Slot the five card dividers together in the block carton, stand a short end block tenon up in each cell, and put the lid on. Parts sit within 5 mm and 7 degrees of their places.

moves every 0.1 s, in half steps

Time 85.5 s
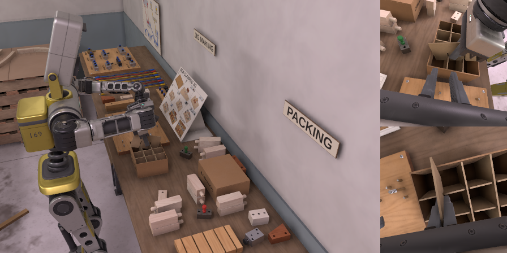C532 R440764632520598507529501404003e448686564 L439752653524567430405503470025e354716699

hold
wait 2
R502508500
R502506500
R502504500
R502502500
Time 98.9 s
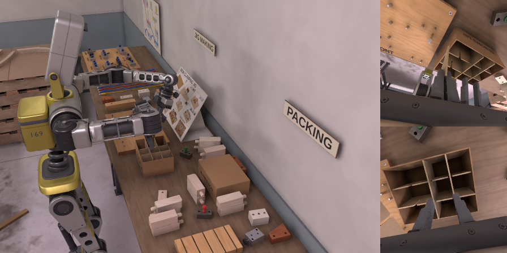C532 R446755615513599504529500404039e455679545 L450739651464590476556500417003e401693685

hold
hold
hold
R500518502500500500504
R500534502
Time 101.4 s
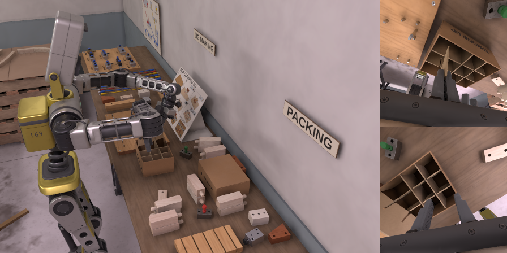C532 R446749603514599499495500400043e457676536 L453747639463590476556500417003e406694679

R500500500500500500494
L500504502
R500500500500500500494 L502510502498500498500
L502512500
R500500500500500500494 L502508500
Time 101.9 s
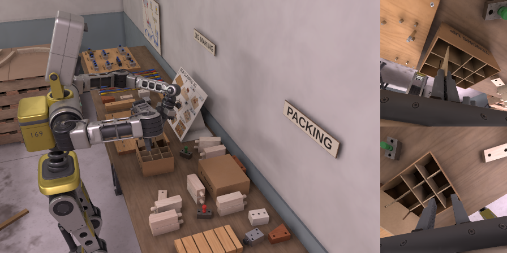C532 R446749603514599499495500400025e457676536 L453749639464590475556499417003e406695679

L500504500
R500500500500500500494 L500502500
hold
R500500500500500500495
hold
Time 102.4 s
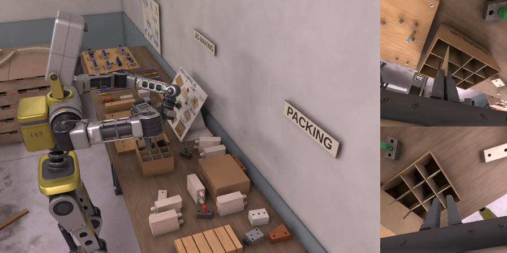C532 R446749603514599499495500400014e457676536 L453749640464590475556499417003e406695679

L500502500502504500500
L502504498502506502500
L502502496502510502500
L504502494500516500500
L504504494500522500500
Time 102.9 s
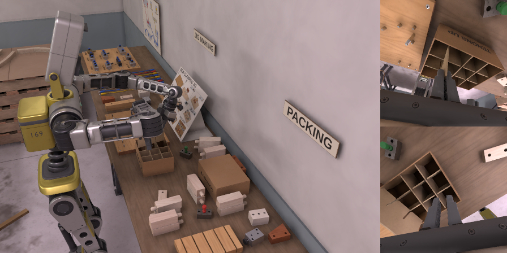C532 R446749603514599499495500400014e457676536 L454750639461590479547500412003e408695676

L504504492500526500500
L503504490500528500500
L503506490500526500500
L502512494500516500500
L502516500
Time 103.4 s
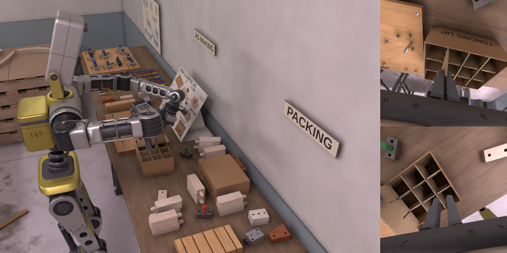C532 R446749603514599499495500400014e457676536 L455752637458590488529500404003e411695670

L500512500
hold
hold
hold
hold
hold
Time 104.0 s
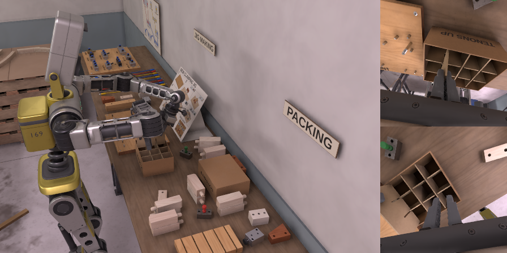C532 R446749603514599499495500400014e457676536 L455753637457590487529500404003e411696670

L500518502
L500534502500498498500
L500540502
L500536500
L500538500
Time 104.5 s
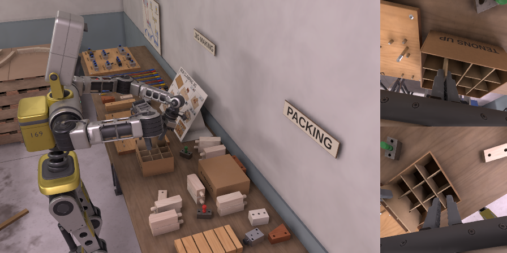C532 R446749603514599499495500400014e457676536 L455760637458590487529500404003e411699669

L500540500
L500542500
L500542500
L500534500
L500526500
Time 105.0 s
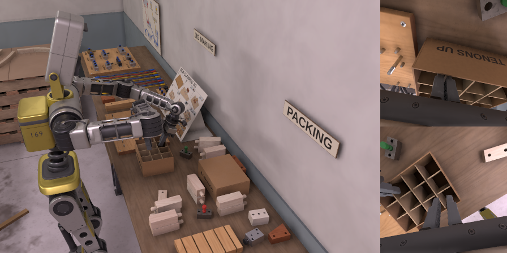C532 R446749603514599499495500400014e457676536 L455769637458590487530500404003e411703667

hold
hold
hold
L500506500500500498522
hold
hold
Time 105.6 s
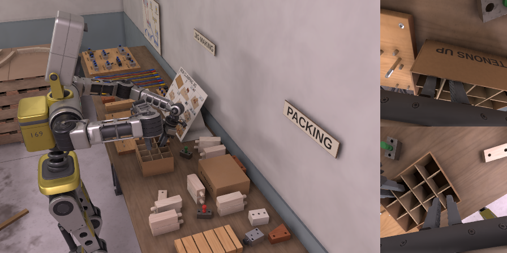C532 R446749603514599499495500400014e457676536 L455770637459590487529500404025e411704667

hold
R502500498500502500540 L500498500
R515502491502510502540 L500484500
R531504478502520502540 L500468500
R552508461504530504500 L500450500
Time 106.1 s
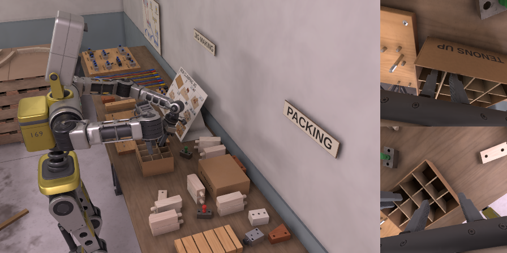C532 R451749599513599499485501401058e457676533 L455766637459590487529500404025e411702668

R569512446506542504500 L500440500
R582514436506550506500 L500446500
R590514431506554506500e495508436 L500462500
R592512431504556506500e493504444 L500480500
R592514429504556506500
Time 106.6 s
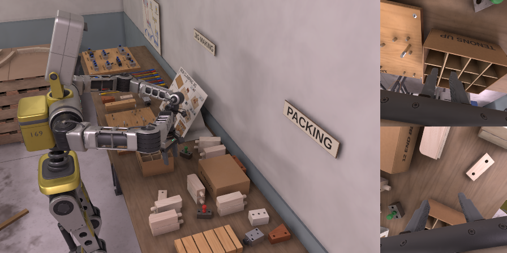C532 R474753582506600499440503420058e456679515 L455755637459590487530500404025e411697671

R592514431504556506500
R592512431504556506500
R584512436502550506500
R573510444500544504500
R554508459500534502500
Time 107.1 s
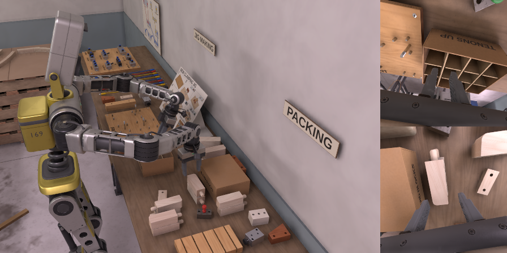C532 R496756565501600500410500456058e455683508 L455755637459590487530500404025e411697671

R538504472500522502500
R519502485500512502500
hold
hold
hold
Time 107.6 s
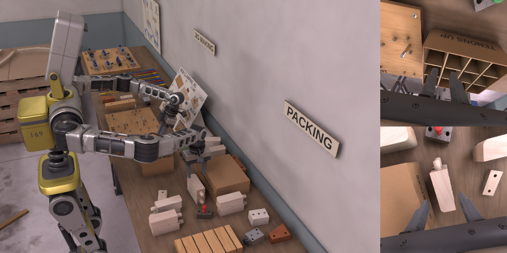C532 R500757562499600500407499463058e455684508 L455755637459590487530500404025e411697671

R500524502500498498500
R498548502
R498564502
R498566502
R498552502
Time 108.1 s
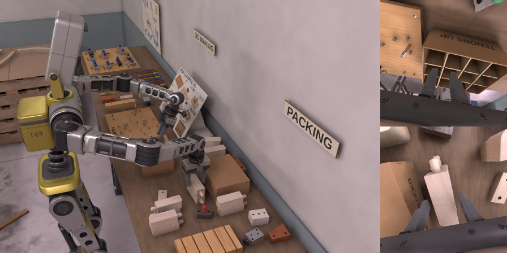C532 R499770562500600500407500462058e455690511 L455755637459590487530500404025e411697671

R500532500500498498460
R500514500500498498460
R500504500500500500460
R500502500500500500490
R498500500500500500490 L502498498498498502516
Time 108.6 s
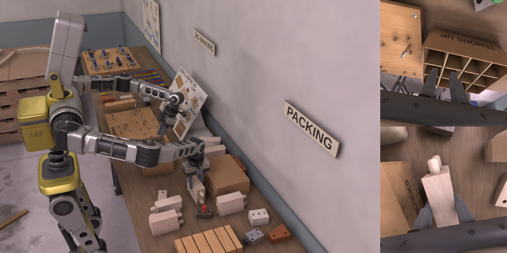C532 R499773562501600500408501462040e455692511 L455755637459590487530500405025e411697671

R498484500500500500490 L503484488496488504500
R500462500 L505468474492476504500
R498432504502494498500 L508444456486458507500
R489416509504484498500e499452480 L513424443479444513500
R471428520510456495500 L516410433475436521500
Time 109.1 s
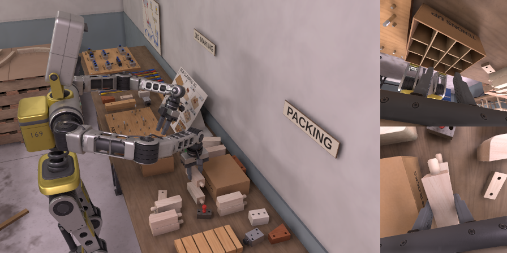C532 R498758564502600503412503453040e455685508 L457742626461583461561492421041e411695671

R454452532515428491500 L516406431471432526500
R444468539517416485500 L516408435470436530500
R444470541517414481500 L515416441474446531500
R444472541517416479500 L512436455481462527500
R446472539515416475500 L508458470485474519500
